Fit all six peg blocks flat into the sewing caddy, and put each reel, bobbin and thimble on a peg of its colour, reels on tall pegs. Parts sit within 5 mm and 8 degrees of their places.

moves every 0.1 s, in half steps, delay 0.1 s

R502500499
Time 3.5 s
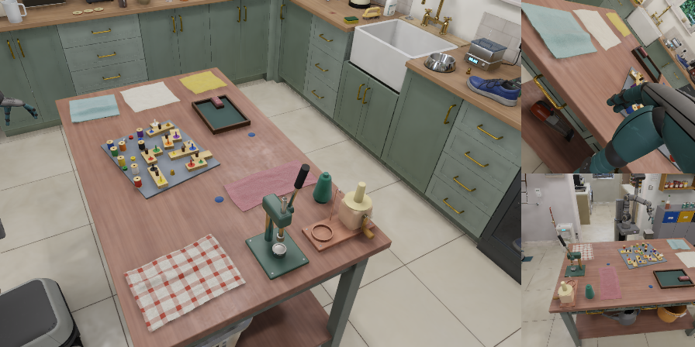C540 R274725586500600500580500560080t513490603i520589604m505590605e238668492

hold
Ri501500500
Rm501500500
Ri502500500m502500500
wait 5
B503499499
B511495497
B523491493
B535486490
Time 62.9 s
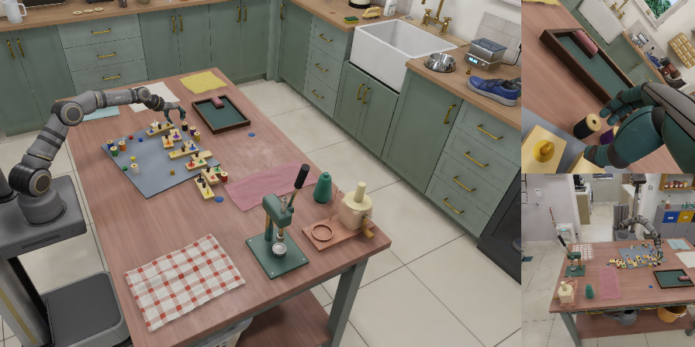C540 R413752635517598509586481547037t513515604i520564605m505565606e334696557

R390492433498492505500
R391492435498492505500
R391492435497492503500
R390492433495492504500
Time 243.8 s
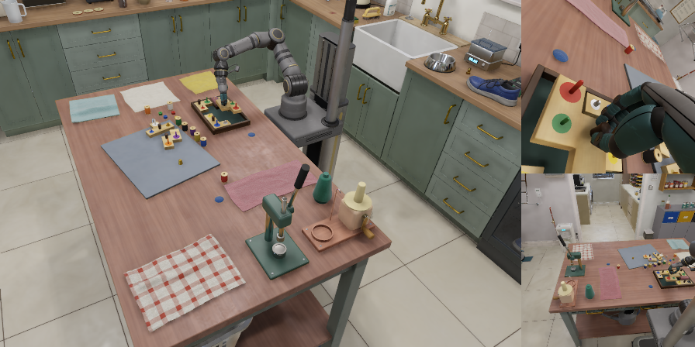C540 R468747669501600499505499400007t513530604i520550605m506550604e526698741

R500520504
hold
hold
hold
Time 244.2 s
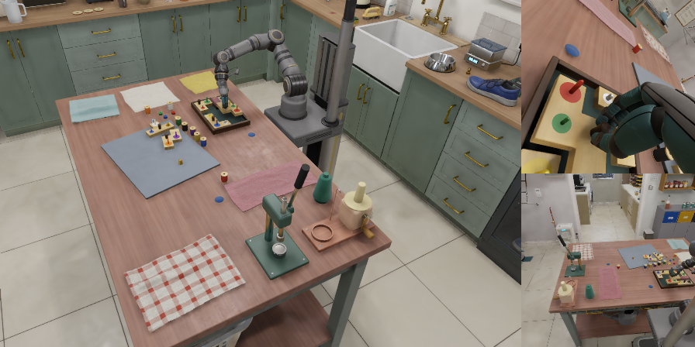C540 R469752671502600500507499400007t513530604i520550605m506550604e526700742

hold
hold
R499500498
R498500496
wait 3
R500500500500498500500
R500502500499498498500
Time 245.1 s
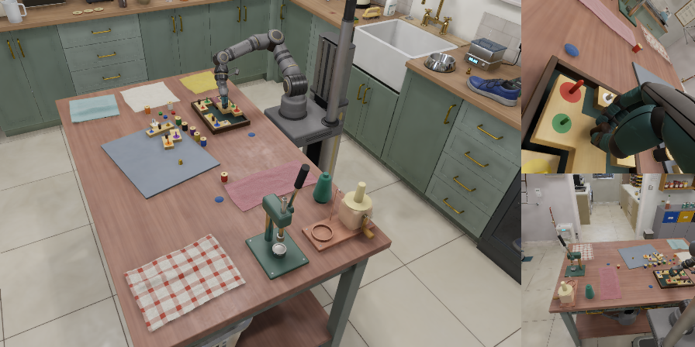C540 R468752671502600500506500400007t513530604i520550605m506550604e526700742

R498506501499498498500
R497508499499498498500
R497508499
R499508498
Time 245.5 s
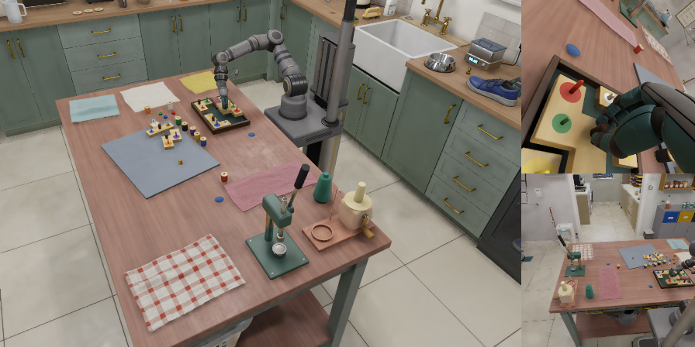C540 R468753671503600499508499400007t513530604i520550605m506550604e525700742

R500510500
R500512500
R501512502
R502512504i500493498m499493497
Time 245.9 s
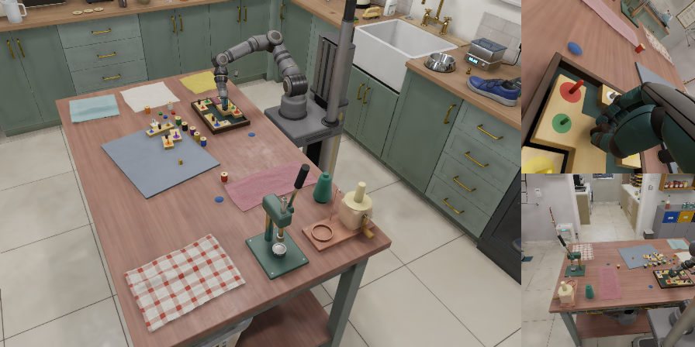C540 R468755671503600499508499400007t513530604i520550605m506550604e525701743

R502512506500498500500
R502512504
R501510502
Rt500510497i498495499m500495498
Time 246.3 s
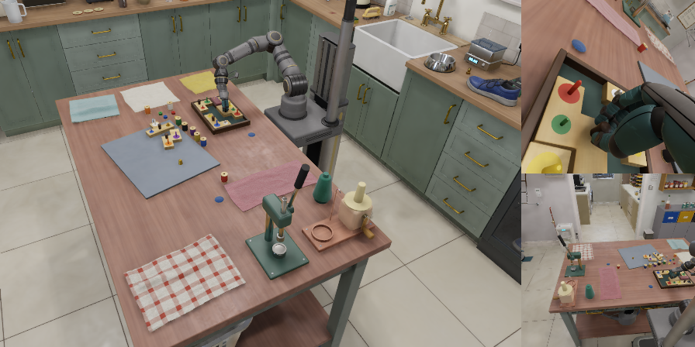C540 R469757672503600499509499400006t513531604i521550605m505549604e525702743

Rt500508498i498496499m500496499
hold
Rt500508497
Rm500496498
Rt500506498i499496499m500497499
Rt500502500i500499500m500499500
R500496500t500499500i500501500m500501500
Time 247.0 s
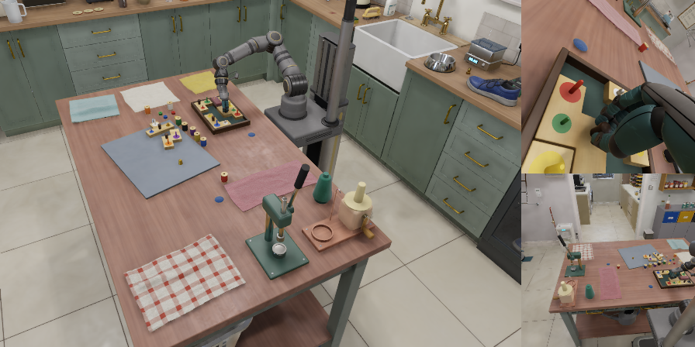C540 R469758672503600499509499400007t513530604i520551605m505549605e525702743

Rt500499500i500501500m500501500
Rt500498500i500502500m500502500
Rt500498500i500503500m500503500
R497496499t500494500i500506500m500506500
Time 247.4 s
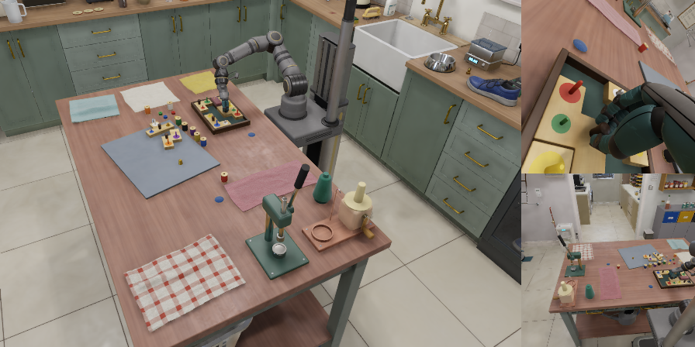C540 R469757672503600499509499400011t513528604i520553606m505551605e525702743

R497488499t500494500i500505500m500506500
R497476497t500495500
R488460488500504500500m501502500
R474450474498508501500t500498500
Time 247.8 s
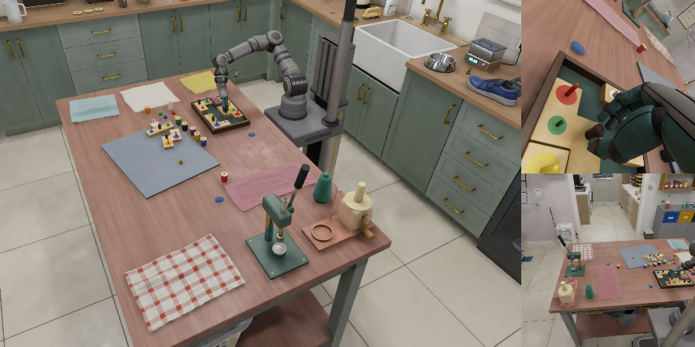C540 R469755672503600499509499400023t513522604i520558606m505557605e525701743

R455460458498520501500
R442476448499532503500
R437490442497540503500
R437496442497544503500
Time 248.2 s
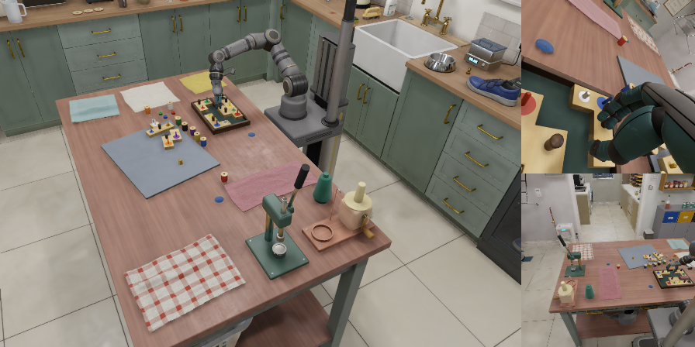C540 R460748664502600498495499400024t513521604i520558606m506558605e522698738

R438498444497544503500
R438498444497544503500e476476453
R438498444498544505500
R438498444498544505500
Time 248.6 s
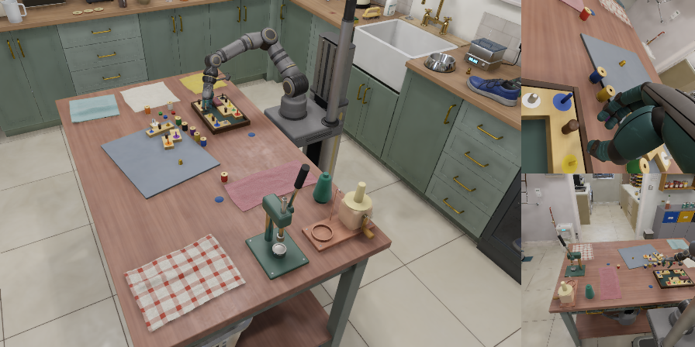C540 R449748653500600496468497405024t513521604i520558606m506558605e517693729

R438498444498544505500
R440498443497544503500
R438498444495544504500
R438498444497544503500
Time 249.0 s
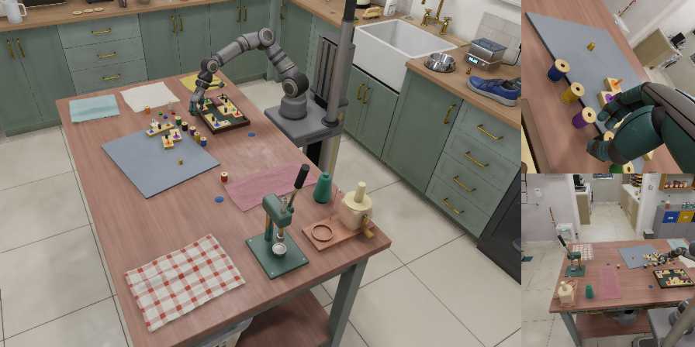C540 R438747643497600496443495418024t513521604i520558606m506558605e513688717

R438498444498544505500
R438498444498544505500
R438498444498544505500
R438498444497544503500
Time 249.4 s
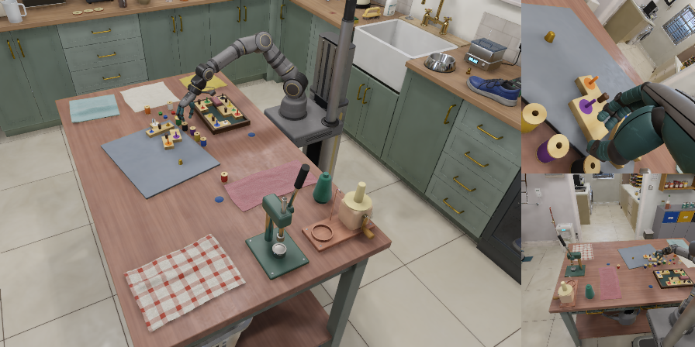C540 R426747632493600495423492437024t513521604i520558606m506558605e509686701

R438498444497544503500
R438500445498544505500
R438506444498538505500
R441514446500532504500
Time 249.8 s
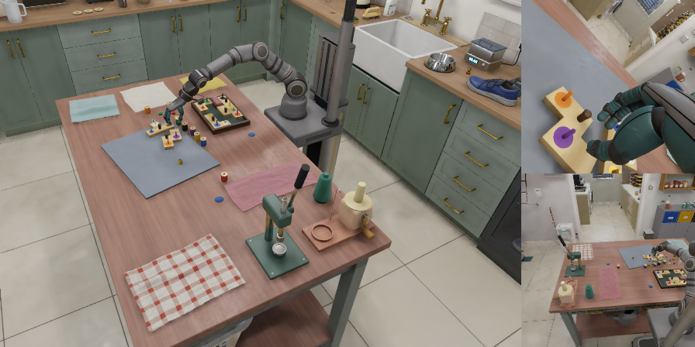C540 R415746621491599496409490460024t513521604i520558606m506558605e505690685

R456524462499520503500
R476528479501510502500
R491522495
hold
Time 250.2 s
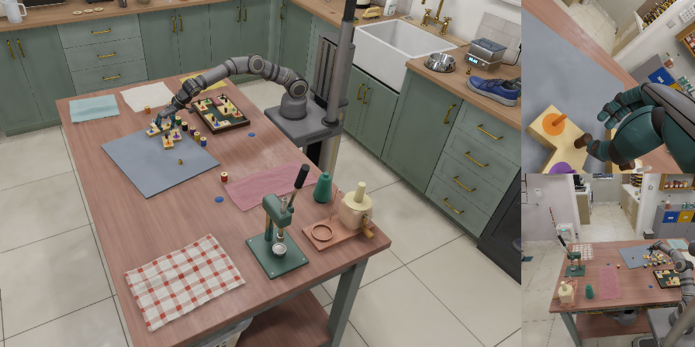C540 R408750615489599496405488471024t513521604i520558606m506558605e501700673

hold
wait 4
R499498503
hold
hold
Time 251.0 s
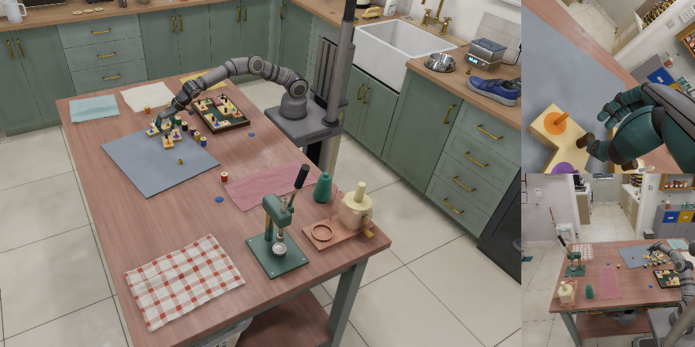C540 R408751615489599497405488471024t513521604i520558606m506558605e500700673

R501500502
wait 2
R498506501
R498514501
R498524501e493508505
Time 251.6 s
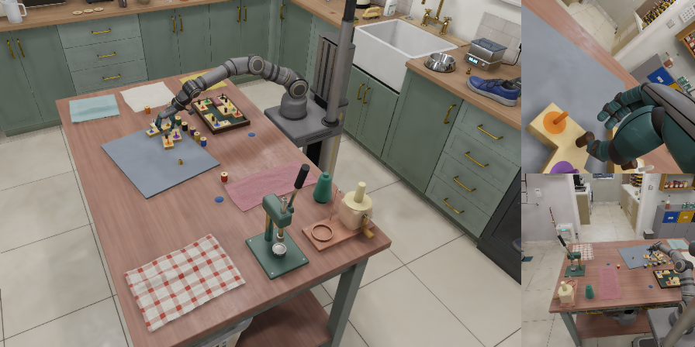C540 R408752615489599497405488471024t513521604i520558606m506558605e500700673

R500528500
R501528502
R501522502
hold
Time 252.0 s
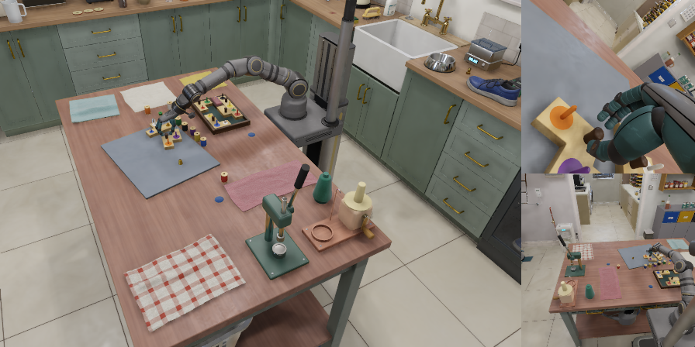C540 R408756615489599497405488471024t513521604i520558606m506558605e499701674

hold
hold
R500502500t500503500i500496500m500497500
R500504500t500505500i500494500m500495500
Ri500494500
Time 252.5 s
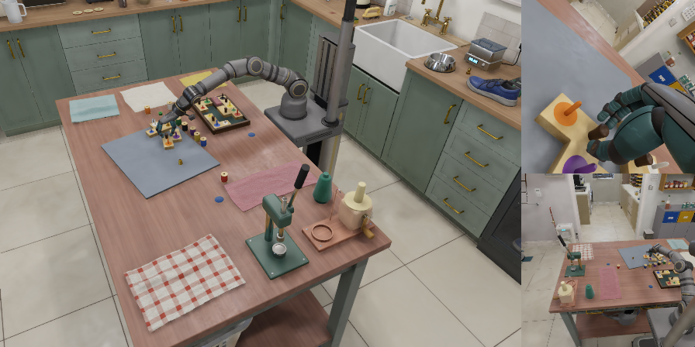C540 R408758615489599497405488471023t513521604i520558606m506557605e499702674

Rt500504500i499494500m500495500
R499500503t500504500m500496500
hold
Rt500501499i500498499
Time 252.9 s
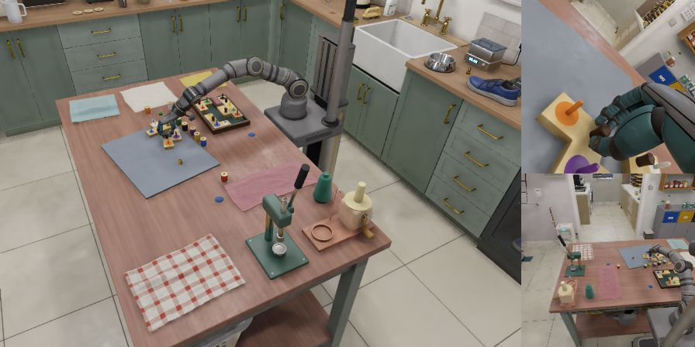C540 R408759615489599497405488471012t513526604i520550606m506551605e499702673

Rt500507498i500495498m499497498
Rt501513496i499493497m499494497
Ri499494498
Rt501509497i499496499
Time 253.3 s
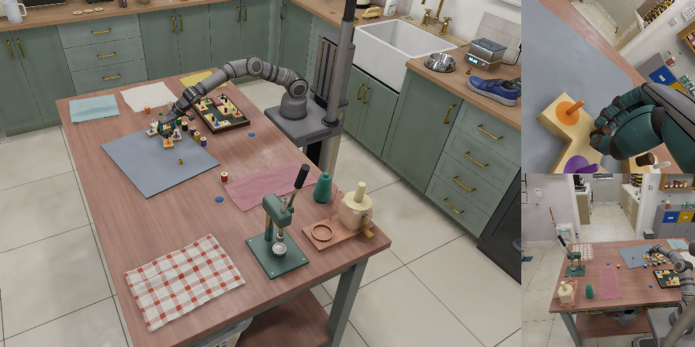C540 R408759615489599497405488471008t513528604i520548605m505550605e499702673

R500498500
R500492500
R501484502i499495498
R501472502
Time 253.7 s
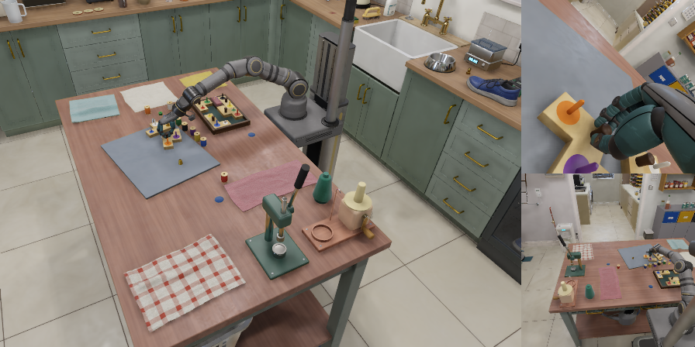C540 R408759615489599497405488471007t513529604i520548605m505550605e499702673

R501462502
R500456500
R498458501
R498466501
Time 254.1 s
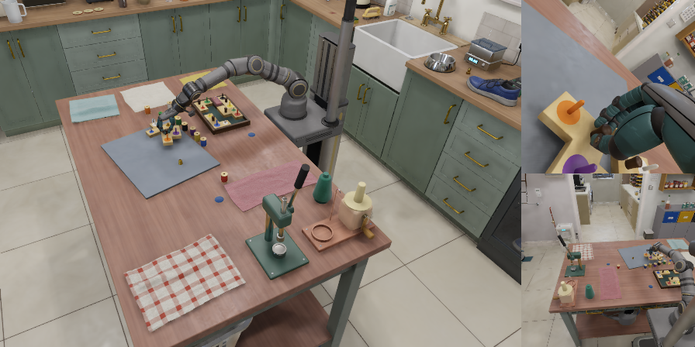C540 R408752615489599497405488471007t513529604i520547605m505549604e500700674

R500474500t500511497
Rt501512496i499495499m500494498
Rt501514495i499494498
Rm500493497
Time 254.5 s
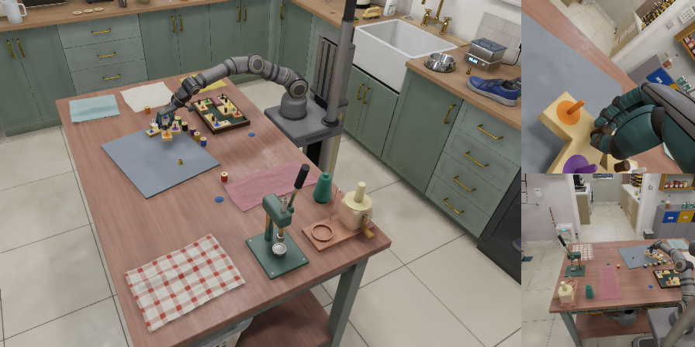C540 R408747615489599497405488471007t513529604i520548605m505549605e500700674

Rt501514495i498492497m500492497
hold
R501498502
R504490505
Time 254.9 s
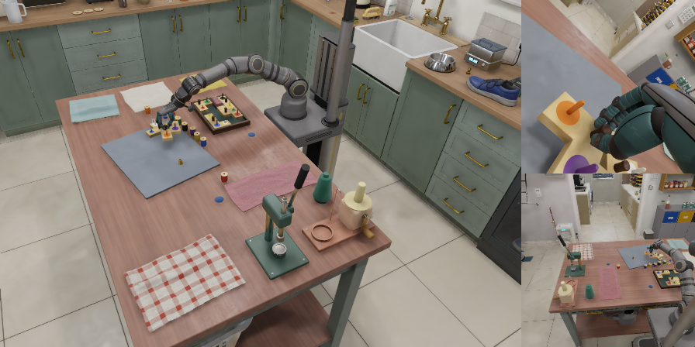C540 R408747615489599497405488471006t513529604i520547605m505549605e500700674

R510482509500502500500
R527476519500510500500
R545480529500518500500
R558486541500528500500
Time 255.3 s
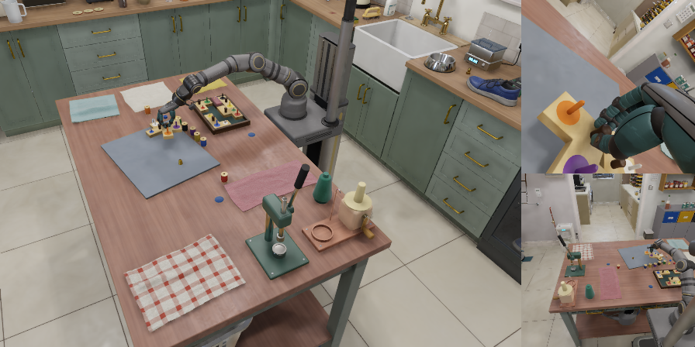C540 R410745616489599497404488473006t513529604i520547605m505549605e502697675

R565492547499536498500
R567496548499542498500
R567498548499544498500
R567500548501544497500
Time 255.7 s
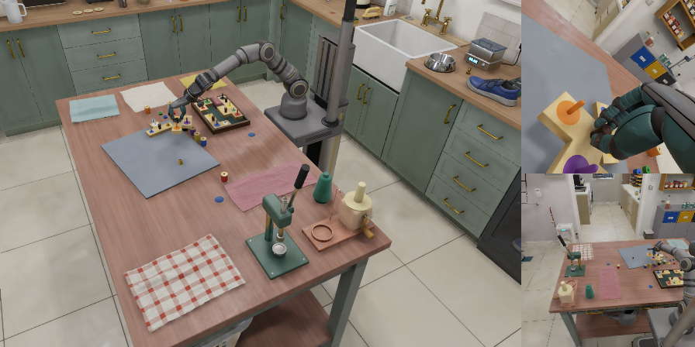C540 R421743624488599498401488493006t513529604i520547605m505549605e513684677

R568500550501544497500
R569500547501544497500
R569498547501544497500
R567498548501544497500
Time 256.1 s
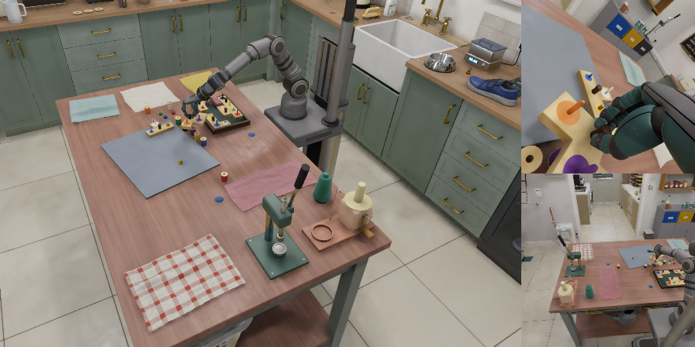C540 R434743633489599501403489521006t513529604i520547605m505549605e523677678

R567498548501544497500
R567500546501544497500
R567500546501544497500
R567500546501544497500i499494498
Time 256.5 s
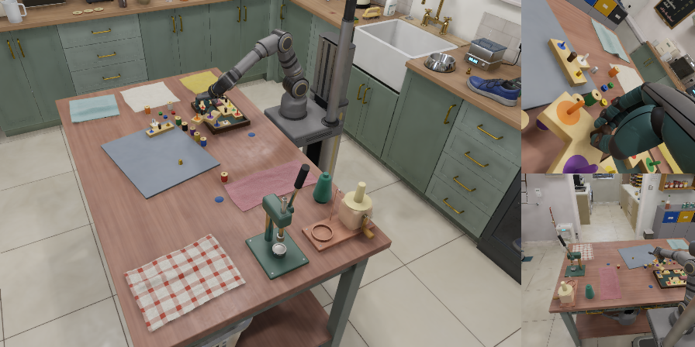C540 R446743642490599504412490547006t513529604i520547605m505549605e531673679

R567500548501544497500
R567500548501544497500
R569500545501546497500
R567504546501544497500
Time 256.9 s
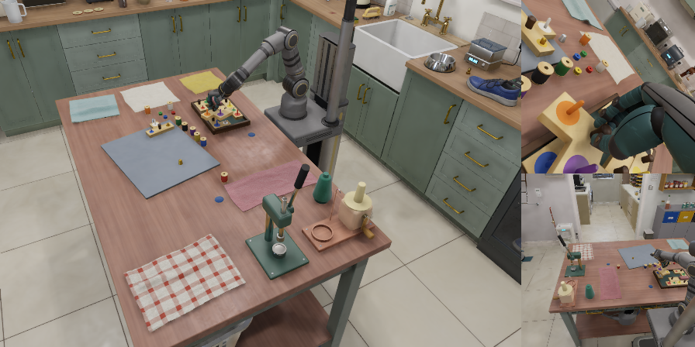C540 R459743651492600506429490569006t513529604i520547605m505549605e537671682

R566510544501542497500
R557524539501534497500
R545536529501524497500
R525540518501512497500
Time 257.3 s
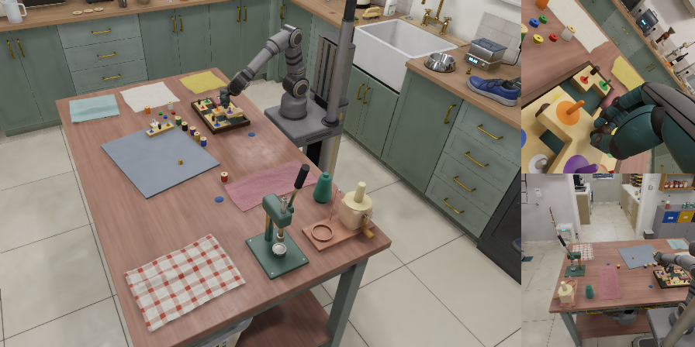C540 R471745660495600508449490586006t513529604i520547605m505549605e541670684

R510534509499506498500
R502520504
hold
hold
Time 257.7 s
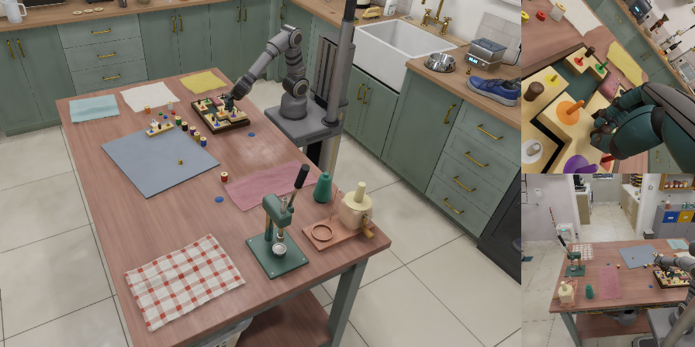C540 R474752662496600508454491589006t513529604i520547605m505549605e541670683

hold
hold
hold
R497500499
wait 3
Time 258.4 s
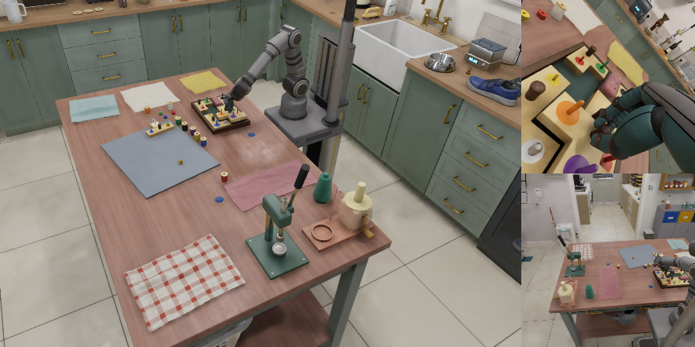C540 R474752662496600508454491589006t513529604i520547605m505549605e540670683

hold
R498502501502498499500
R496504502
R496506502
R498506501
R498510501
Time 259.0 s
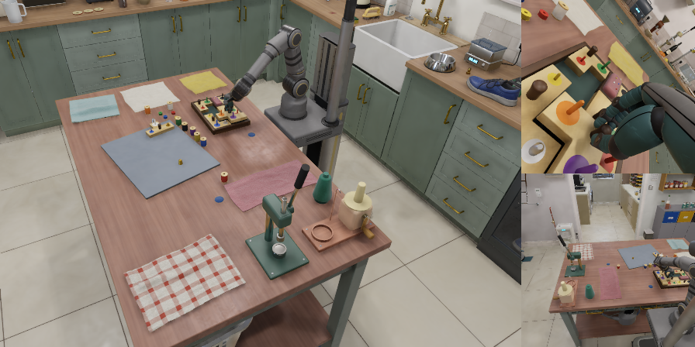C540 R474753662496600509454490588006t513529604i520547605m505549605e540670683

R500512500
R498512501
R500512500
R498512501
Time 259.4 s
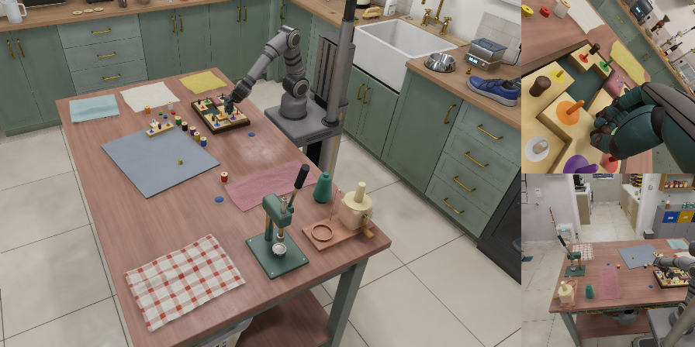C540 R474755662496600509454490588006t513529604i520547605m505549605e539670682

R498512501500498500500
R498510501
R500510500
hold
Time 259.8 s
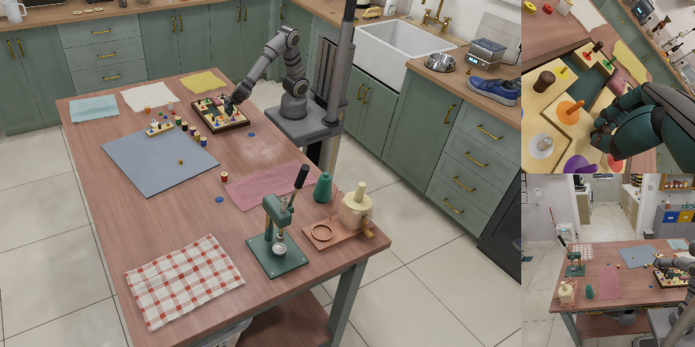C540 R474757662496599509453490588006t513529604i520547605m505549605e538671682

hold
R498500501
Ri498493498m500492496
hold
Rt501511497i499495498m500494497
R498498501t500504499i500498499m499498499
R498496501t500499500i500501500m499500500
Ri500502500m500501500
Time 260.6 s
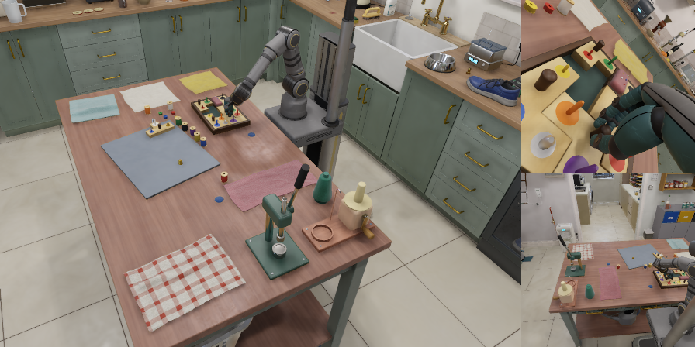C540 R474758662496599509453490588008t513528604i520547605m505550605e538671681

Rt500499500i500502500m500502500
R500498500t500498500i500503500m500503500
R500496500t500494500i500508500m500507500
R500488500t500493500i500508500m500507500
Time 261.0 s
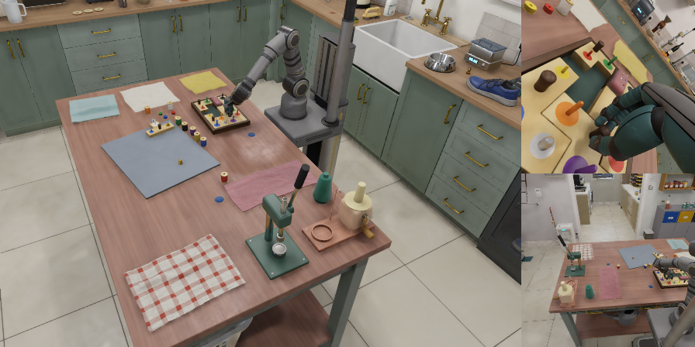C540 R474757662496599509453490588013t513526604i520550605m505552605e538671682

R496478500t500496500m500505500
R485460495500498500500
R468450490500494500500
R440456480500482500500
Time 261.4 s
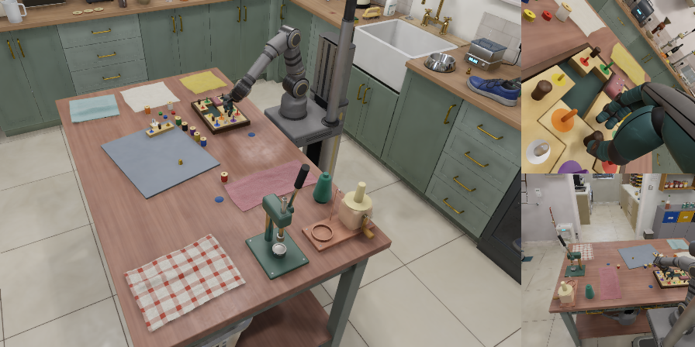C540 R473752661496599509452490587024t513521604i520557605m505558605e539670682

R415474472500470500500
R399490466500462500500e452516489
R397496465501460502500
R397498465499458503500
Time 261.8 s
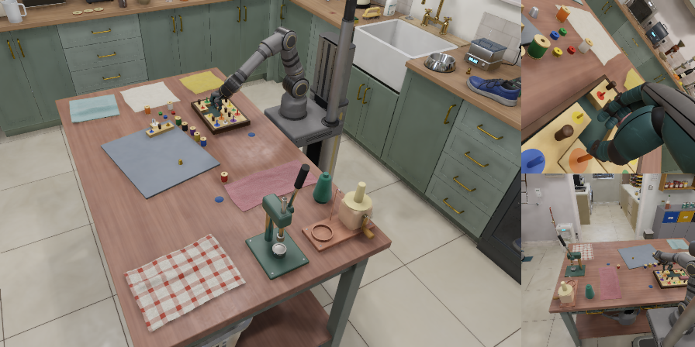C540 R458748656495599509437490577024t513521604i520558605m505558605e534672681

R399496464499456503500
R397498465499456503500
R397498465499456503500
R397498465499456503500
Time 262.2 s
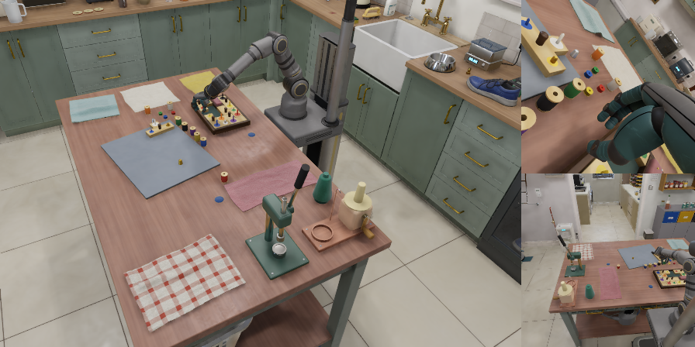C540 R439747649492599507419490557024t513521604i520558605m505558605e525676679

R397496465499456503500
R397498465499456503500
R397498467499458503500
R399498464499458503500
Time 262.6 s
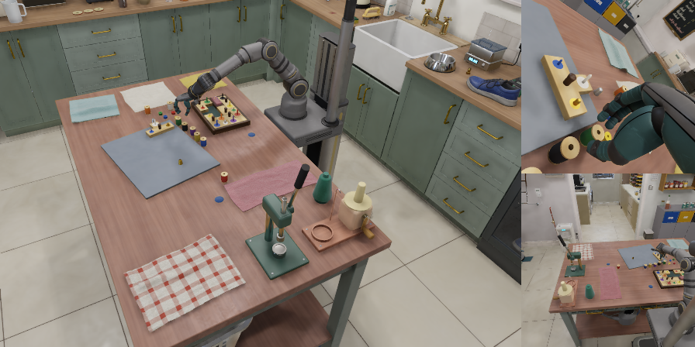C540 R420747642490599504406489533024t513521604i520558605m505558605e515683677

R399500464499458503500
R404506466499464503500
R414514471499472503500
R442524481
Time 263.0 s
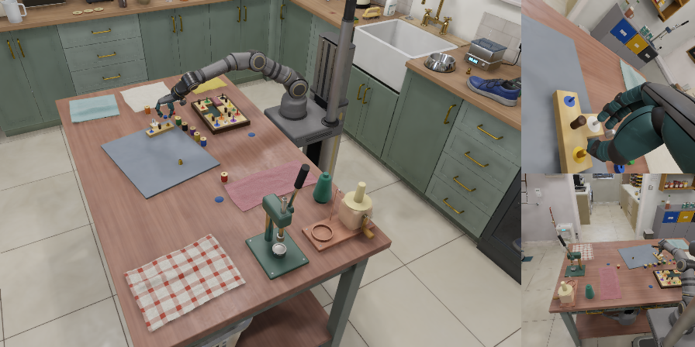C540 R402747635489599502401489510024t513521604i520558605m505558605e502696675

R469528489
R490520498
hold
hold
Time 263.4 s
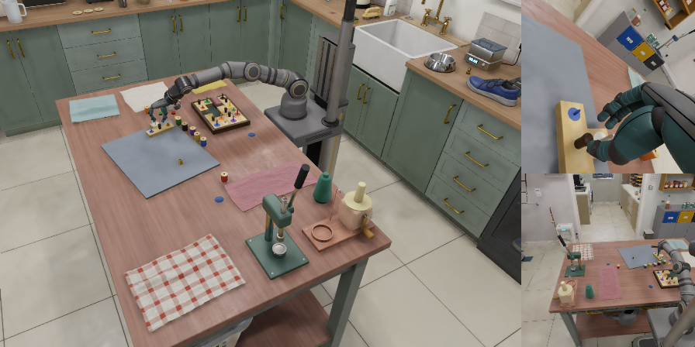C540 R396751633488599501401488505024t513521604i520558605m505558605e497707672

R500498500
hold
R500500500
R500506500500498500500
R502514499
R502524499
